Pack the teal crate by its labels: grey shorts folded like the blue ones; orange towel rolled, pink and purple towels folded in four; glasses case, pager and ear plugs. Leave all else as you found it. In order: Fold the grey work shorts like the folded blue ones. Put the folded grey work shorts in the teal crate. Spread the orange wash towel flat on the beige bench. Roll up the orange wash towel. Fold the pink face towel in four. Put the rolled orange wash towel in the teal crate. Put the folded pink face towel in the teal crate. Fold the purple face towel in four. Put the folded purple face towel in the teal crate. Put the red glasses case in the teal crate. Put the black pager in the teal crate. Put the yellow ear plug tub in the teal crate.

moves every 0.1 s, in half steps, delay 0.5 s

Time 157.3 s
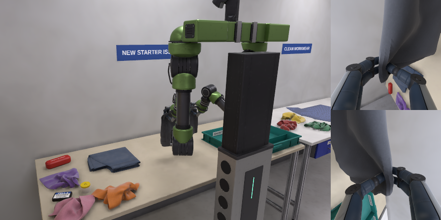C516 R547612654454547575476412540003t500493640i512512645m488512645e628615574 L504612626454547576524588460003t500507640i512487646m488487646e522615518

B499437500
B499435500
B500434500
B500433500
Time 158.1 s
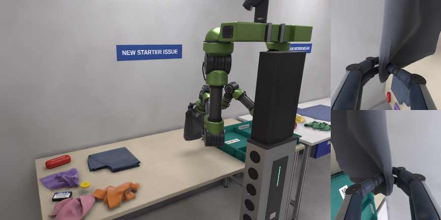C516 R591612681453547575476412540003t500493640i512512645m488512645e672615601 L548612653454547576524588460003t500507640i512487646m488487646e566615544

B500439500
B500443500
B500447501
B500451500
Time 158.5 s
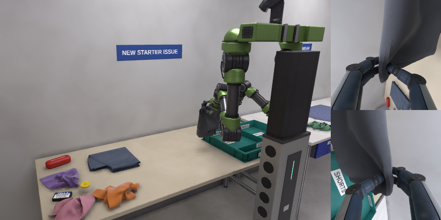C516 R613613694453547575476412540003t500493640i512512645m488512645e691615612 L570612666454547576524588460003t500507640i512487646m488487646e585615556

B500456500
B500462500
B500468500
B500474500
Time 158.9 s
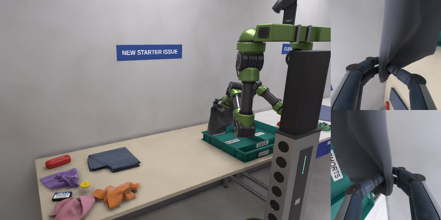C516 R636613708453547575476412540003t500493640i512512645m488512645e714615626 L593612680454547576523588460003t500507640i512487646m488487646e608615570

B500480500
B500487500
B500494500
hold
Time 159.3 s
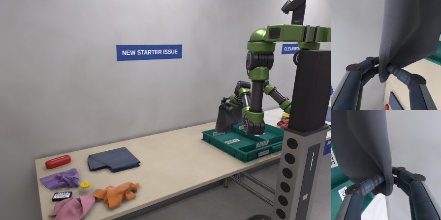C516 R652613717453547575476412540003t500493640i512512645m488512645e731615636 L609612690454547576523588460003t500507640i512487646m488487646e625615580

hold
L498498496
hold
hold
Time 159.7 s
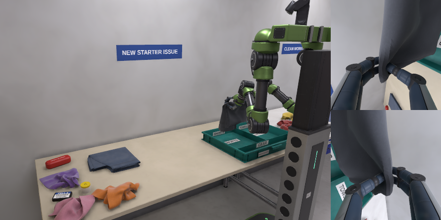C516 R659613721453547575476412540003t500493640i512512645m488512645e739615641 L616612694454547576523588460003t500507640i512487646m488487646e633615584

hold
hold
hold
hold
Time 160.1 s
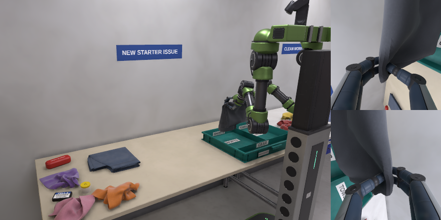C516 R658612721453547575476412540003t500493640i512512645m488512645e739615641 L615612693454547576524588460003t500507640i512487646m488487646e633615585

hold
hold
R487510518496500498500 L487512518496500498500
R473524537492500496500 L473524539492500496500
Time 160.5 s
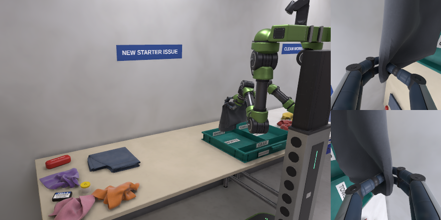C516 R659612721453547575476412540003t500493640i512512645m488512645e739615641 L615612693454547576524588460003t500507640i512487646m488487646e633615585

R460532555488500492500 L460534557488498492500
R456538561488500492500 L454538565486498492500
R456538563486500490500 L452538564486498490500
R458538561486500492500 L454538563486500492500
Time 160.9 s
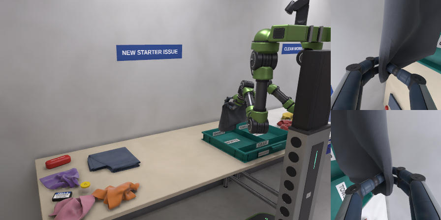C516 R658613722454547575476412541003t500493640i512512645m488512645e738615642 L615613694454547575524588459003t500507640i512487646m488487646e633615585

R464542553486500492500 L462542553486500492500
R471548543486500492500 L471548543486500492500
R477554537486502492500 L475554537486500492500
R479556535486500492500 L477556535486500492500
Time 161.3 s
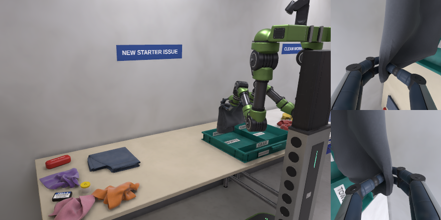C516 R652618730455553572472415545003t500492640i512512645m488512645e731616647 L609618702456553572528584454003t500507640i512487646m488487646e634616594

R479558535486500492500 L477558535486500492500
R481556533486500492500 L479558531486500492500
R487550520488500494500 L487550520488500492500
R498542502490500494500 L498542502490500494500
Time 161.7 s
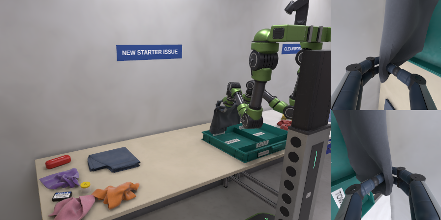C516 R646627739459562567468421553003t500492640i512512645m488512645e720615657 L602627712459562567532578447003t500507640i512487646m488487645e632614606

R506536488492500496500 L504536490492500496500
R511534482494500496500 L511534482494500496500
R511534482494500496500 L511534482494500496500
R511534482492500496500 L511534482494500496500
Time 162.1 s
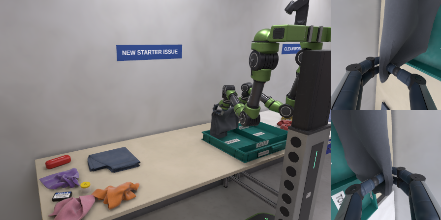C516 R642637745462569562464427559003t500492640i512512645m488512645e715614662 L599637718462569562536572441003t500507640i512487645m488487645e630613613

R515538476490500494500 L515538476492500494500
R519540471490500494500 L519540471490500494500
R523542463490500494500 L523544463488500494500i500523489
R525544459488500494500 L523544459488500494500
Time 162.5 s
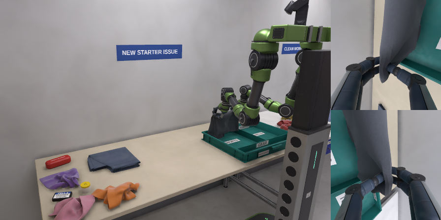C516 R643643743464572559463431561003t500492641i512512645m488512645e716614662 L600643716464572559538569438003t500507640i512487645m488487645e630613612

R525544459488500494500 L525544459488500492500
R525544459488500494500t500522487 L525544459488500492500
R525544461488500492500 L525546459488500492500
R525546461488500492500 L523544461488500494500
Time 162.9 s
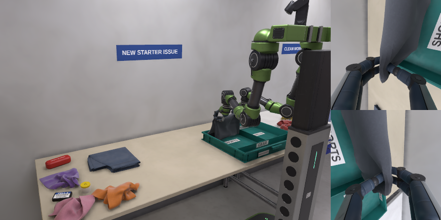C516 R645649740466576556461435565003t500492641i512512645m488511645e717614661 L602649713466576556539565436003t500507640i512487645m488487645e630614610

R523544461488500494500 L523544461488500494500
R525544459488500494500 L525546459488500494500
R525544459488500494500 L525546459488500492500
R525544459488500494500m500479490 L525544459488500492500
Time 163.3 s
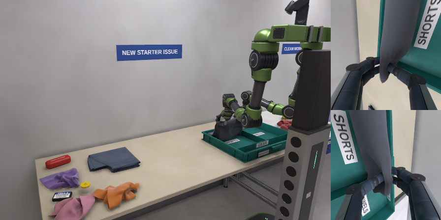C516 R649656733469580551458440569003t500492641i512512645m488511645e720615657 L606656706469580551542559431003t500507640i512487645m488487645e631614606

R523542461490500494500 L523542461490500494500
R523540463490500494500 L521540463490500494500
R521538465492500494500 L521538465492500494500
R521538467492500494500 L521538465492500494500
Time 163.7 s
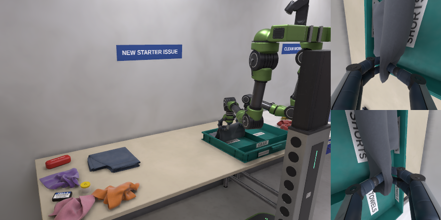C516 R653664727472585545456447572003t500492641i512512645m488511645e723615655 L610664700472585545544553428003t500507641i512487645m488487645e632615603

R521538467492500496500 L521538465492500496500
R521538465492500496500 L521538465492500496500
R521538465492500496500 L521536465492500496500
R521538465492500496500 L521536465492500494500
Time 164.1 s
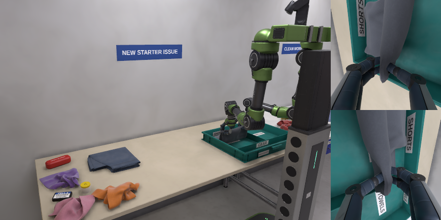C516 R657671721475588541454452575003t500492641i512512645m488511645e725615652 L614671694475588540546547425003t500508641i512487645m488487645e633615599

R523536465490500494500 L521536465492500494500t500478487
R523536467490500494500 L519538467492500494500
R521536467490500494500 L521538467492500496500
R519536467492500496500 L519536467492500496500
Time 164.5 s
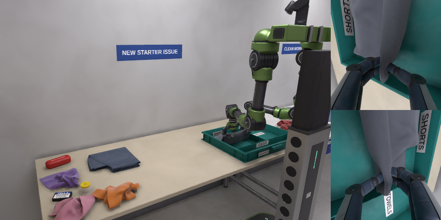C516 R660677715478590537453457577003t500492641i512512645m488511645e727616650 L617677688477590536547543423003t500508641i512487645m488487645e633615596

R515526474 L515526474
hold
R504504494498500500500 L504504494498500498500
hold
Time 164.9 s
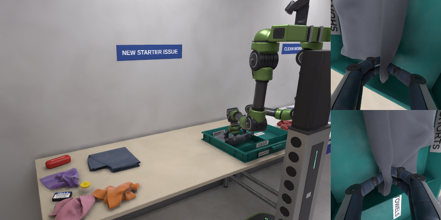C516 R664684709481593532452463579003t500492641i512512645m488511645e730616648 L621684682480593532549537421003t500508641i512487645m488487645e634616593

hold
hold
R504502492498500498500 L504502492498500498500
R508506486496500496500 L508506486496500498500
